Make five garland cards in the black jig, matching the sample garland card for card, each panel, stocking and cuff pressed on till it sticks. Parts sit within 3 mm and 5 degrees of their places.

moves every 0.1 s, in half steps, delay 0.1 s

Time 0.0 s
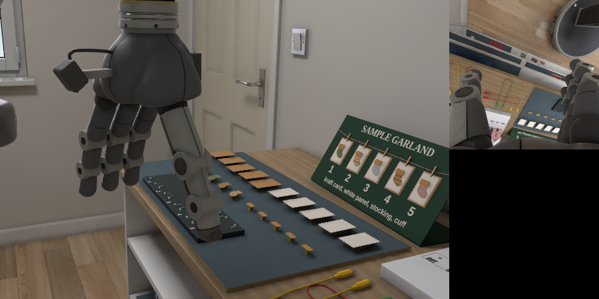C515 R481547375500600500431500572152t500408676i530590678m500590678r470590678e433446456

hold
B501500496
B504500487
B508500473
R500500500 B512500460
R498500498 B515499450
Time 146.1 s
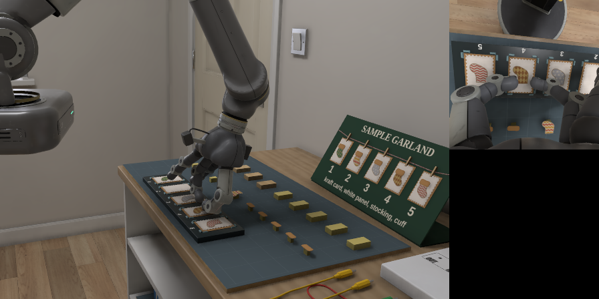C515 R490597494468595496457490590020t500478658i530624657m500521661r470624657e459449512

R481498514511500473500
R483502512510500475500
R489508507507500485500
R496512500
R502514500
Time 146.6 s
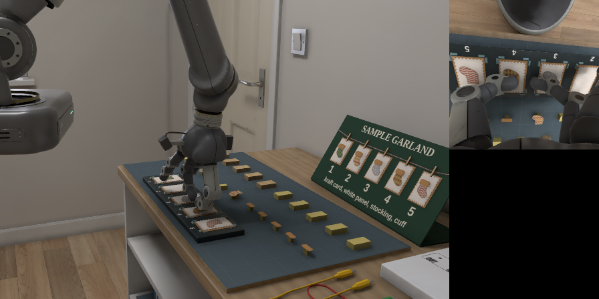C515 R486597497488599503455492589020t500478658i530624657m500520661r470624657e452440505

R500512500
R500508502
hold
Rt500499502
R498506502
Rt500498503
hold
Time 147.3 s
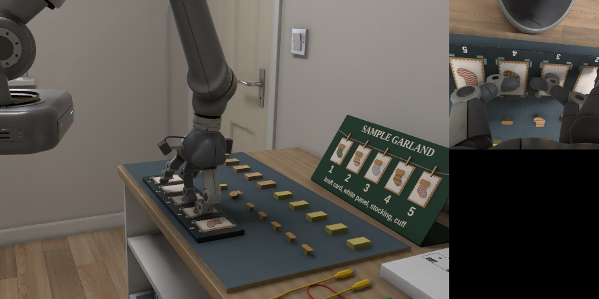C515 R486599496489599503455492589018t500479656i530624657m500520661r470624657e454441504

hold
R498510502t500498504
R498512502
R498512502
Rt500497505
Rt500496505
hold
Rt500495506
hold
R498510502t500492506m500501500
R498500502
R500488504t500491506e490496505
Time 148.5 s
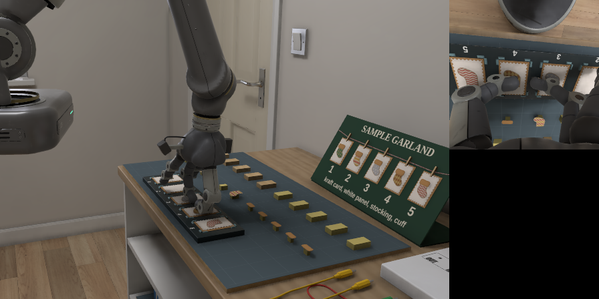C515 R486599496489599503455492589018t500479657i530624657m500521661r470624657e453441504

R511474511498498504500
R525466526495498509500t500496501
R545476548491500513500t500502497
R558494563488500517500t500504496
R565502568486498519500
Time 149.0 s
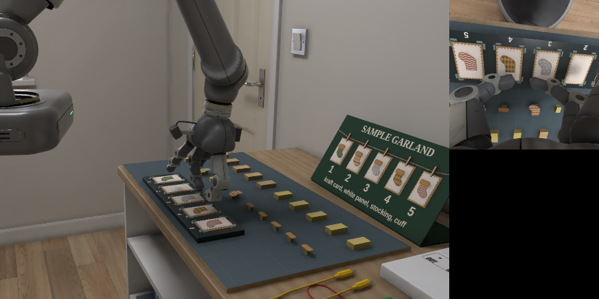C515 R492592502484599500455493589026t500472661i530624657m500521661r470624657e451441511

R565504568484498520500t500503498e537570567
R560508564486498517500e538576559
R552514557489498515500e536574545
R533522533493500509500e529554525
R513524513e517530510
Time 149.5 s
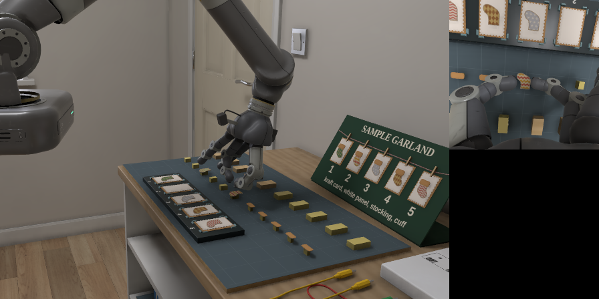C515 R508594520467593486454497589023t500476658i530624657m500521661r470624657e460460528

R502516502
hold
hold
hold
R498506498
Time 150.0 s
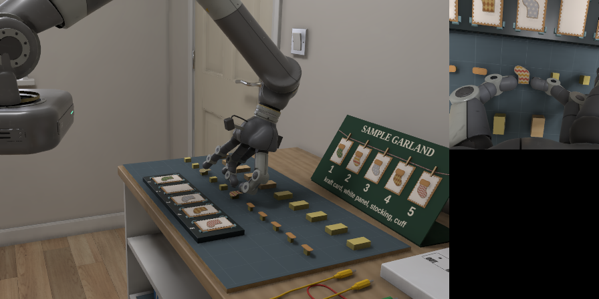C515 R510597522466593485454497589022t500476658i530624657m500521661r470624657e463464529

R498510498
R500510500
R502508500
R500504500
hold
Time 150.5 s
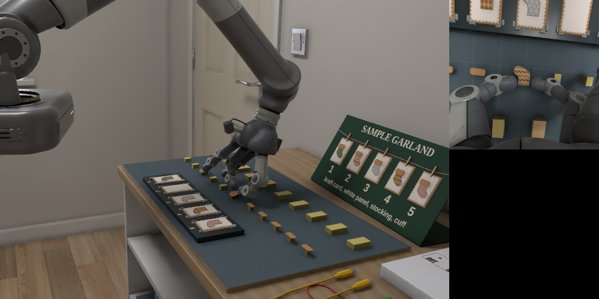C515 R510599522466593485454497589022t500476658i530624657m500521661r470624657e463465529

hold
hold
Rt500504500m500494500
hold
Rt500504500
Rt500504500m500496500
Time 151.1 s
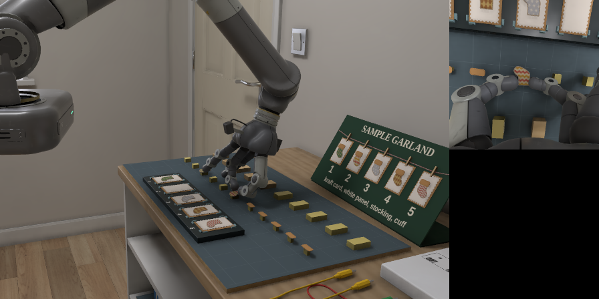C515 R509600522466593485454497589015t500478658i530624657m500517661r470624657e463465529

Rt500504499m500499499
Rt500501499
R500500500500498502500i500498502m500495497r500498501
R500500500i500494505m500494497r500495505
R500500500500500500500t500501499i500493506r500493506
Rt500503498i500492506r500492506
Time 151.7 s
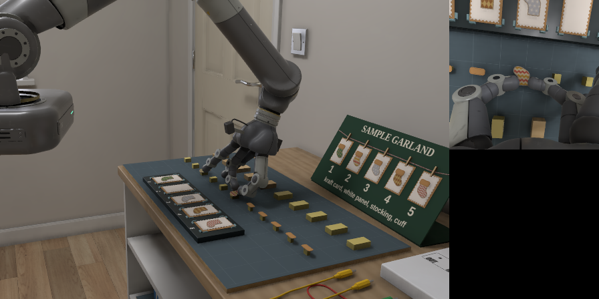C515 R510600522465593485454497588013t500479658i530621660m500516660r470621660e464466529

Ri500492506r500492506
Ri500492506r500493505
Rt500503498i500493505r500492505
R500494498i500494504m500496499r500494504
R500482498t500502499i500497502
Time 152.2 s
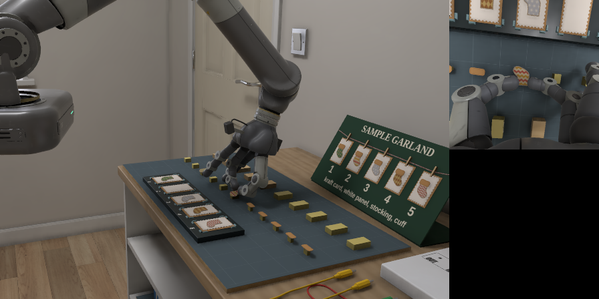C515 R510599522465593485454497589013t500479658i530610668m500516660r470611667e463465529

R492470501i500499500m500497499r500499501
R478462504502500500500i500502499r500501499
R452470507504502500500i500503498r500503498
R425484511504502498500i500504498e454452502
R409494515506500497500i500503498r500503498e448452505
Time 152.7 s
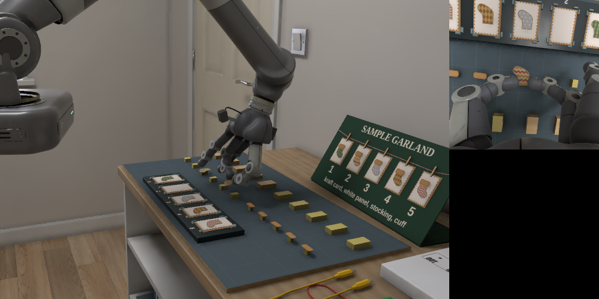C515 R504592522466593487454495589013t500479658i530610668m500516661r470609668e458457527

R405498517508500499500e451454497
R407502515506502499500r500502498
R413506512506502499500
R433512511506500499500
R466520505i500501499r500502499
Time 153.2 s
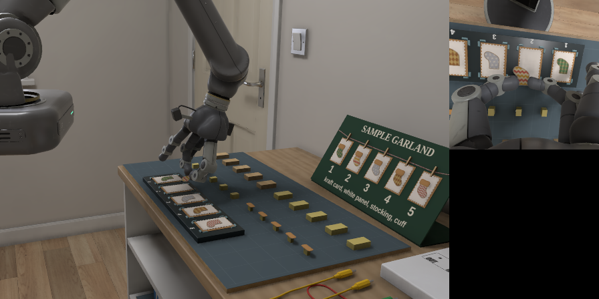C515 R479592527468594493455491589013t500479658i530613666m500516661r470612666e445445526

R490520501
R500512500
R500502500
hold
Ri500501500
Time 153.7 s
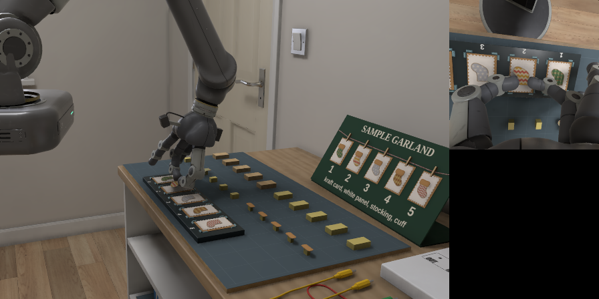C515 R474596527468595494455490589013t500479658i530613666m500516661r470614665e446446527

R500502500
R500508500500502500500
R498510500i500500499
R500510500i500502498
R500506500i500501499
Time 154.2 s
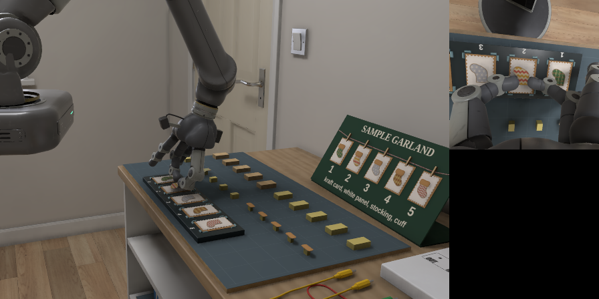C515 R474597528468595495456490589013t500479658i530614666m500516661r470614665e446447527

hold
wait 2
Rt500501499m500498499
Rt500499500m500499500
Rt500498500m500502500
Rt500497500m500503500
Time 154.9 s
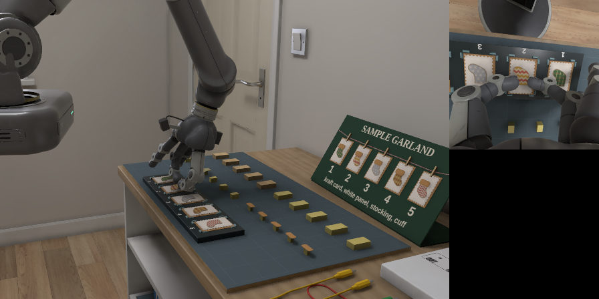C515 R474598528468595495456490589014t500479658i530615664m500516661r470614665e447447527

Rt500498500i500502498m500505500r500502498
Rt500500499i500506496r500506495
Rt500501500i500507494m500502499r500508494
Ri500506495r500507495
Ri500504497r500505496
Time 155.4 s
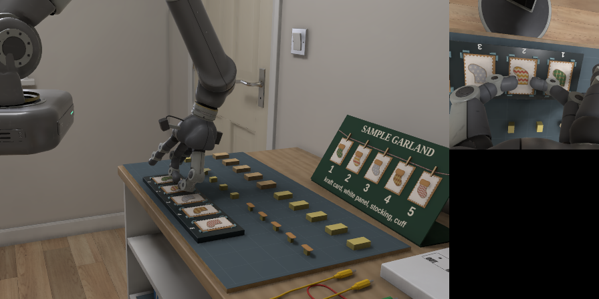C515 R474598528468595495456490589020t500477658i530621660m500520660r470621660e447447527

Ri500503498
hold
hold
R500494500
R498490500502500498500
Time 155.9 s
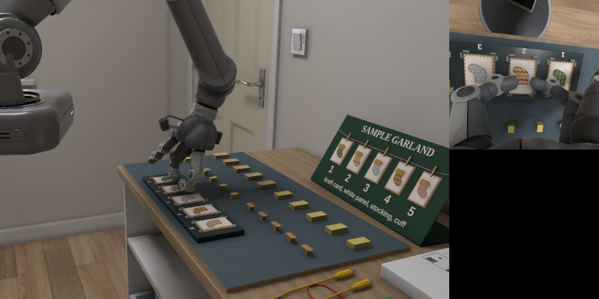C515 R474598528468595495456490589019t500478658i530624658m500520660r470624657e447447527

R492490505505500487500i500501499e475476492
R487492509510500479500e462464486
R481496514512500475500
R481502512512500475500
R491508507506500483500
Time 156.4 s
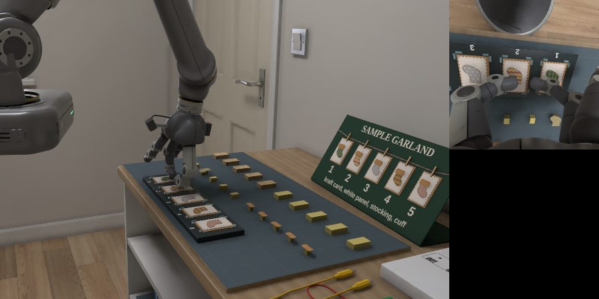C515 R471597531486599503454491588019t500478658i530623658m500520660r470624657e439439522

R498512500
R500514500
R500514500
hold
hold
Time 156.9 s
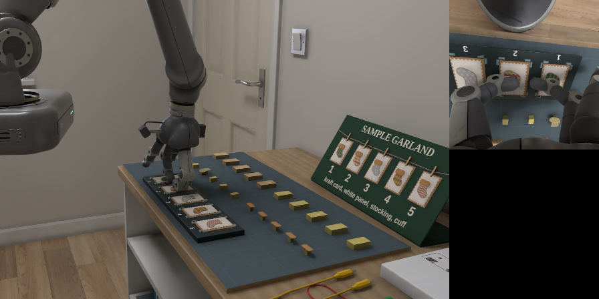C515 R471599530489599503454492588018t500479656i530623658m500520660r470624657e440439523

hold
hold
Rt500498503
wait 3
Rt500498504
Rt500497504
R498498502t500499501m500498499
R498484502t500503499i500499501m500491496r500496503
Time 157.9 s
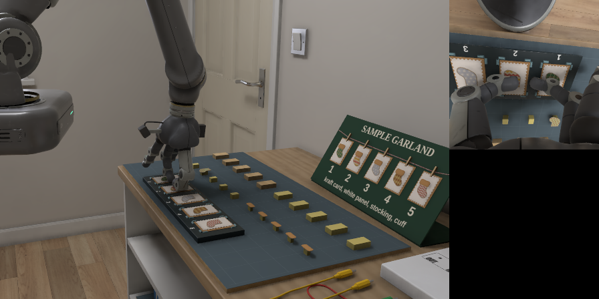C515 R471599530489599503454492588018t500479657i530623658m500520660r470624657e440439523

R506474497500506502500t500509495i500495504m500484492r500493506
R517470488500518502500t500512494i500492507m500482491r500492506
R527478483500528502500t500500502i500503497m500504504r500504497
R534490479498532504500
R536498478498534504500t500495503
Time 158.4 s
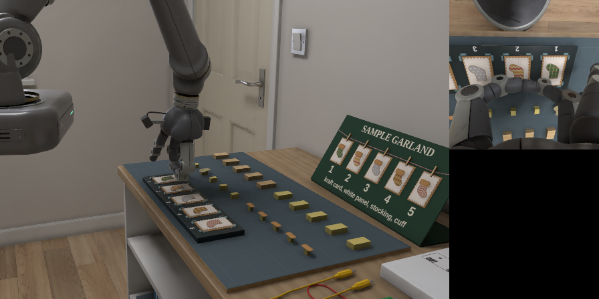C515 R475593528488599505468491594001t500485656i530620661m500509656r470621660e438437520

R536502478498536504500m500505502e519514506
R534502477498536504500e519514506
R536500476498536504500e518512502
R536500476500536504500e520512500
R534500479500536502500
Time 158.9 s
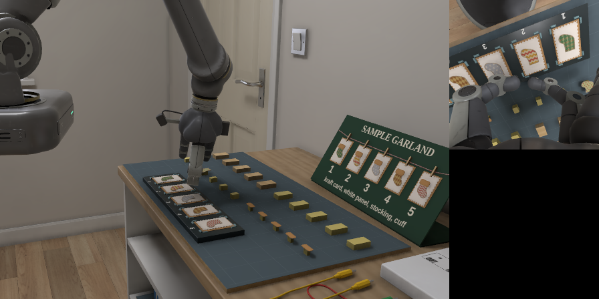C515 R485593522486599508504492600013t500481658i530625657m500517660r470625657e444441520

R534500479500536502500
R534498479500536504500
R536500476500534504500
R536500476500534504500
R534500477502536504500
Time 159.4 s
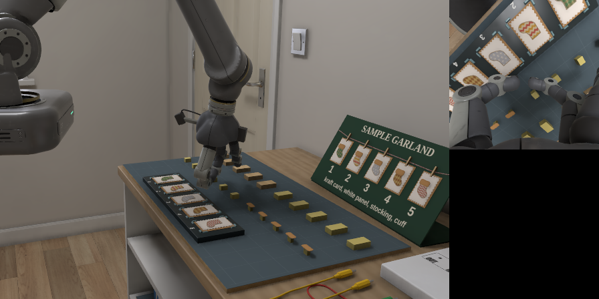C515 R494593516486598513534493594013t500481658i530625657m500517660r470625657e448443520

R534500477502536502500
R534500479502536502500
R534500479502536504500e518516500
R534500477502536504500
R534500479502536502500
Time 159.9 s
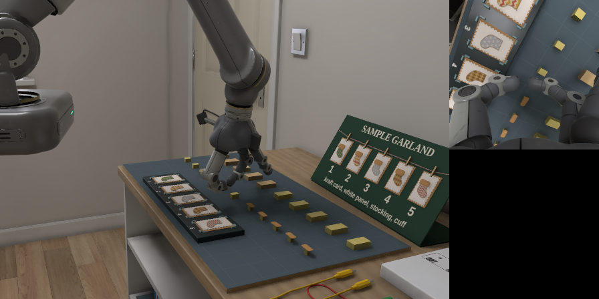C515 R504593510488597519565493576013t500481658i530625657m500517660r470625657e454447518

R534500477502536502500
R534500477502536502500
R534502479502534502500
R534504479504534502500
R524514482504526500500
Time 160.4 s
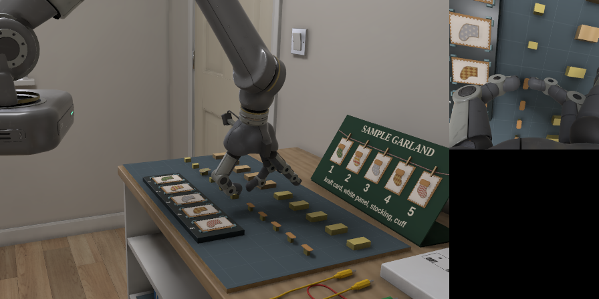C515 R514593504494597525589494545013t500481658i530625657m500517660r470625657e461452515

R513526491502514500500
R504526498500506500500
R502512500
hold
hold
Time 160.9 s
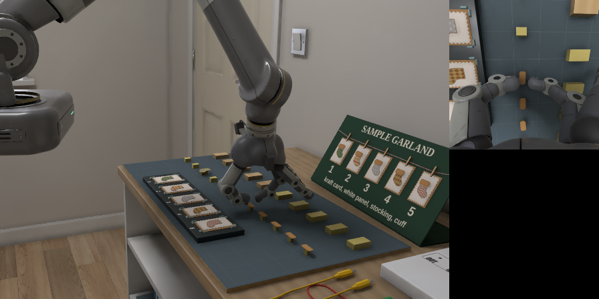C515 R517598502496596527593494536013t500481658i530625657m500517660r470625657e464456515

hold
R500506498e503506506
R500512496500498500500
R500512496
R500506498
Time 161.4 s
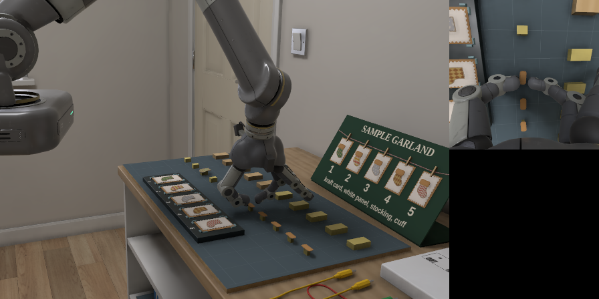C515 R517599501496596527593494537013t500481658i530625657m500517660r470625657e465457515

R500502500
hold
hold
Rt500505500m500496500
Rt500506500m500495500
Rm500495500
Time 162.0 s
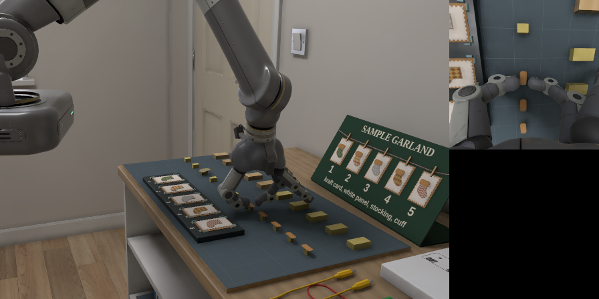C515 R517600501496596527593494537012t500481658i530625657m500516660r470625657e465457515

Rt500499500m500495500
Rt500499500m500495500
Rt500501499i500498502m500497498r500499501
Ri500493506r500496504
Rr500494505
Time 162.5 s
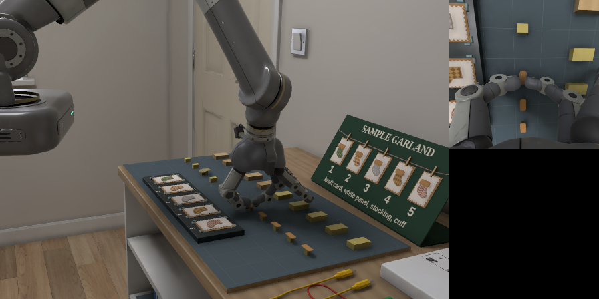C515 R517600501496596527593494537005t500483658i530624657m500511661r470625657e465457515

Rt500504498i500493506m500497498r500494505
Ri500494505m500497499r500495504
Rr500494504
R498498500i500499501
R498486500t500503499i500501499r500494504
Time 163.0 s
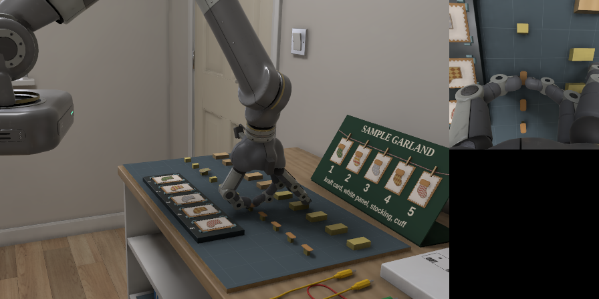C515 R517600501497596527593493537005t500484658i530614666m500512661r470618662e465457515

R496474502i500502498r500494504
R481468516498500500500t500502499i500502498r500497502
R463468534496500498500r500499501
R443480554494500499500m500497498
R428494567494498499500r500501500e438470544
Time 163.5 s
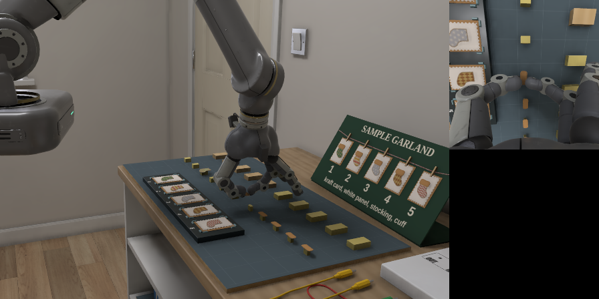C515 R513593505497597525593493537005t500484658i530612667m500512661r470612666e458451517

R424498570494498499500i500506495
R422498570492498499500
R420500570492498499500
R423500572494498499500
R425498572494498499500e429484535
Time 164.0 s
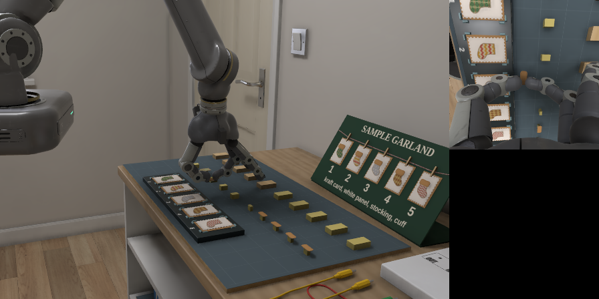C515 R490592526499598518592494538005t500484658i530613666m500512661r470614666e436441529

R422500570492498499500
R424502570492498499500
R432506563
R456518540498500500500r500501499
R482526518498500500500
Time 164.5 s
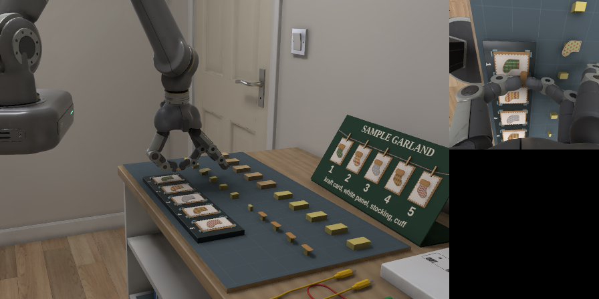C515 R470593544501599513592494540005t500484658i530613666m500512661r470614666e420439537

R496518504
hold
hold
R500500500
hold
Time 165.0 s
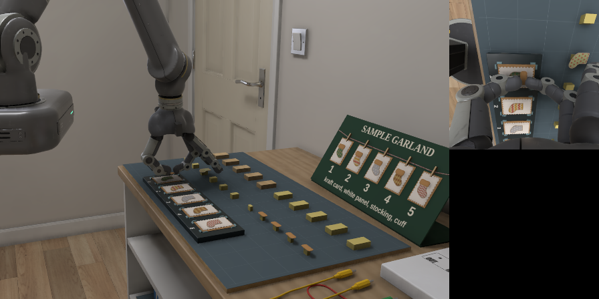C515 R468596545500599512592495540005t500484658i530613666m500512661r470614665e421441538

R500502496
R499502494
R500506496
R500508498
R500508498
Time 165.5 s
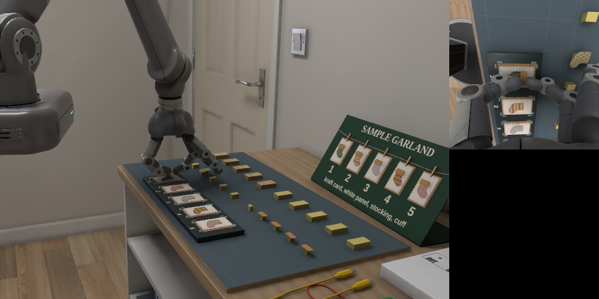C515 R468597544500599512592495540005t500484658i530613666m500512661r470614665e422441538

R500506500
R498504500
hold
hold
hold
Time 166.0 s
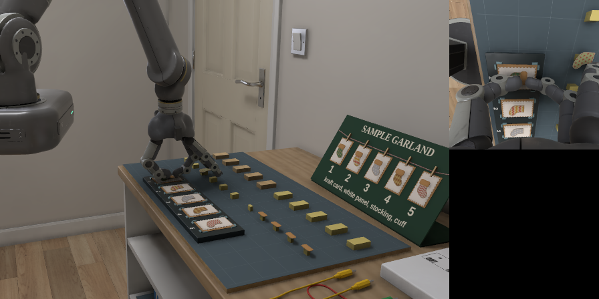C515 R468598544500599512592495540005t500484658i530613666m500512661r470614665e423442539

Rt500501499i500503498m500498499
Rt500500501i500501500m500499500
Rt500498500m500502500
Rt500497500m500503500
Rt500496500m500504500
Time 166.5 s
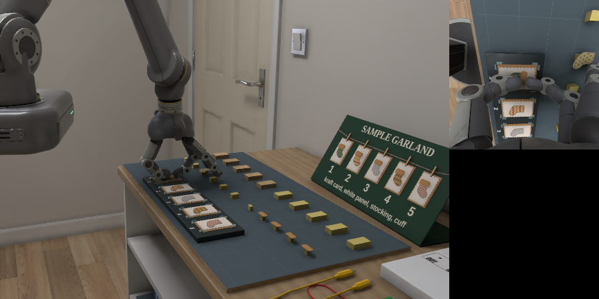C515 R468598544500599512592495540007t500483658i530614666m500513661r470614665e423442539

hold
Rt500497500
Rt500497500
hold
Rt500499501
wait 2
R500492500
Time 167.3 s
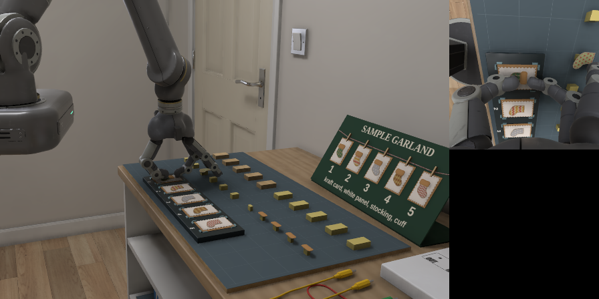C515 R468598544500599512592495540014t500479658i530614666m500516661r470614665e423442539

R502486500t500501500
R506488503500500498500i500504498m500501500r500504497
R513494509500500496500i500507494m500501499r500507495
R517500510499502494500i500508494r500508494
R517504510499502494500i500505496r500506495e495508513
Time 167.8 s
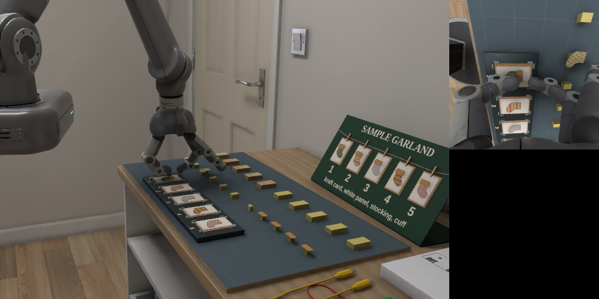C515 R471596546503599511592493539014t500480658i530617664m500517660r470621660e421441538

R511508507r500503497e499510512
R504510502i500505496
R502512498i500504497r500503497
R500512500
hold
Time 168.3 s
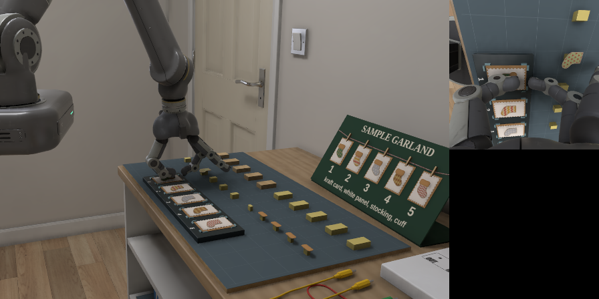C515 R472599547504599511592491539013t500481656i530623658m500517660r470622660e422443541

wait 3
Rt500499503
hold
Rt500499504
R502496502
R502482500t500498504
R514474483502498500500
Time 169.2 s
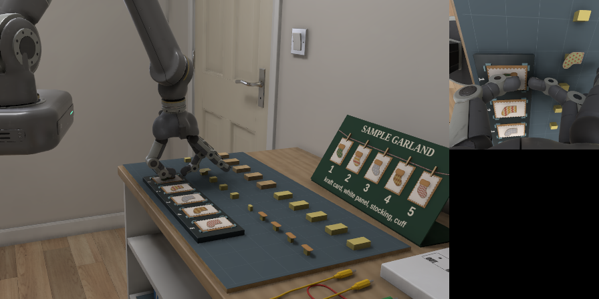C515 R472598547504599511592492539012t500481658i530624657m500517660r470622659e421443540

R534472459504498502500t500500499
R554482438504500504500
R565492427504500504500t500501498e562504472
R567498423506498503500e568512471
R567500423506498503500
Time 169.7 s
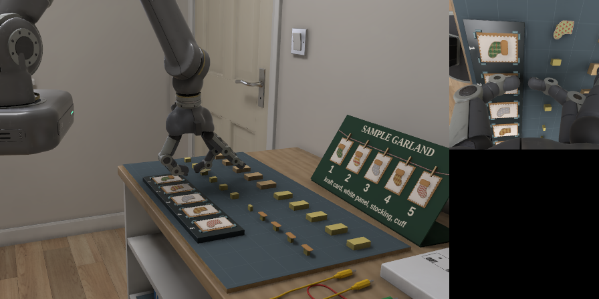C515 R483593535503599514592492540013t500481659i530625657m500517660r470622659e430440533

R569500421506500503500
R569500421506500503500
R567500423506500503500
R567500423504500504500e561528466
R567500421504498502500e559530464
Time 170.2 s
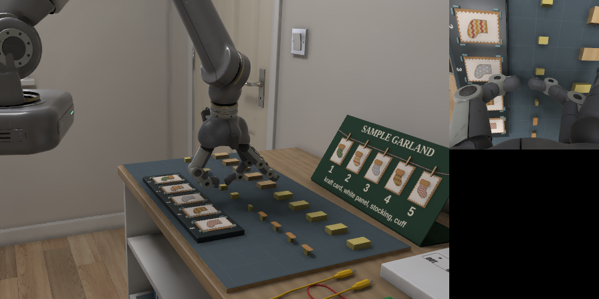C515 R502593513499598521591493540013t500481658i530625657m500517660r470622659e449445522

R567500423506498501500e560532458
R565502425506500503500
R563508428504500504500
R543518450504500502500
R520528476
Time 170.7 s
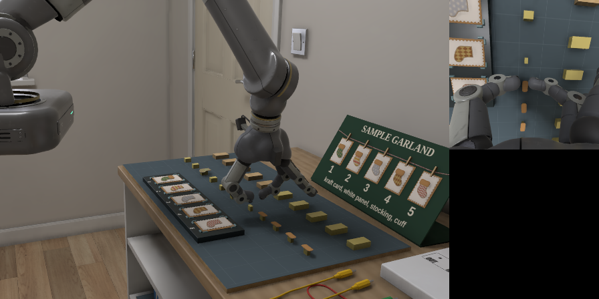C515 R522594490495597526591494541013t500481658i530625657m500517660r470622659e468457509

R506522495
hold
hold
hold
R498506498
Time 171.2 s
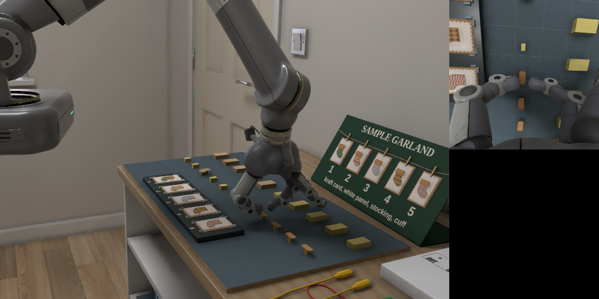C515 R523598489495596526591494541013t500481658i530625657m500517660r470622659e470459508

R498510498
R500510498
R500508498
hold
hold
